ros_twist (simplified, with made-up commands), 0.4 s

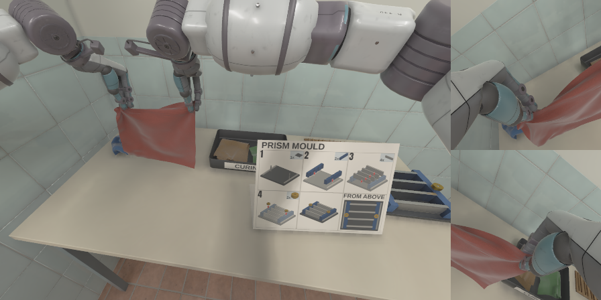R 734 172 327, 0 0 -100, 100 -2 0, 0, tips 21 52 154, 30 67 156, 6 62 154. L 737 404 325, -1 -2 -100, -100 0 1, 0, tips 22 -51 154, 38 -61 155, 6 -62 155. Base. Head 6 40. Camera 211 9 589, 76 7 -64, 10 -100 0

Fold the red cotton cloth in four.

right_twist: {linear: {x: -0.026, y: -0.040, z: 0.093}, angular: {x: 0.00, y: 0.00, z: 0.00}}
right_gripper: {position: 0.000}
right_thumb: {thumb_x: 0.000, thumb_y: 0.000, thumb_z: 0.000}
right_index: {index_x: 0.000, index_y: 0.000, index_z: 0.000}
right_middle: {middle_x: 0.000, middle_y: 0.000, middle_z: 0.000}
left_twist: {linear: {x: -0.035, y: -0.076, z: -0.036}, angular: {x: -0.39, y: -0.02, z: 0.09}}
left_gripper: {position: 0.000}
left_thumb: {thumb_x: 0.000, thumb_y: 0.000, thumb_z: 0.000}
left_index: {index_x: 0.000, index_y: 0.000, index_z: 0.000}
left_middle: {middle_x: 0.000, middle_y: 0.000, middle_z: 0.000}
cmd_vel: {linear: {x: 0.000, y: 0.000}, angular: {z: 0.000}}
head: {pan: 0.00, tilt: 0.00}
